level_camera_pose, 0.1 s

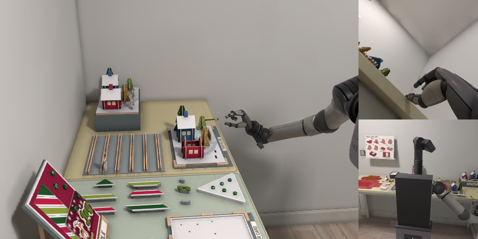R 205 616 1299, -98 0 -20, -1 -100 1, 8, tips 12 24 105, 13 53 105, 5 36 63, -8 34 55. Base. Camera 614, 1 43 90, 100 -1 0
R551654575402500480499400501008t500500500i500500500m500500500r500500500 B500500500

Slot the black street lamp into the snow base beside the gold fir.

R549654577402500480500400500008t500500499
